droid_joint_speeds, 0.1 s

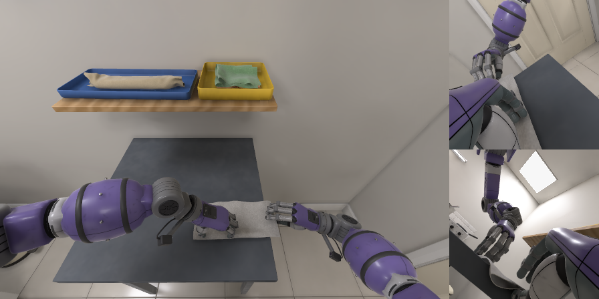R joints 35 32 -24 57 143 -85 -129, 407 -152 10, 26 84 -47, 0 49 87, 17, tips 15 32 124, 21 63 125, 4 65 124, -12 62 122. L joints 75 43 -85 111 69 -45 -25, 357 24 16, 0 0 -100, -4 100 0, 62, tips 15 -8 125, 21 -85 125, 4 -85 125, -13 -86 121. Torso joints 435. Base. Head 0 45. Camera 166 0 561, 71 0 -70, 0 -100 0

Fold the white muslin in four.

[0.00, 0.00, 0.00, 0.00, 0.00, 0.00, 0.00, 0.86, -0.003, -0.028, 0.008, 0.000, 0.000, 0.000, 0.000, -0.010, 0.000, 0.000, -0.010, 0.000, 0.00, 0.00, 0.00, 0.00, 0.00, 0.00, 0.00, 0.35, 0.000, 0.000, 0.000, 0.000, 0.000, 0.000, 0.000, 0.000, 0.000, 0.000, 0.000, 0.000, 0.000, 0.000, 0.000, 0.00, 0.00, 0.00]
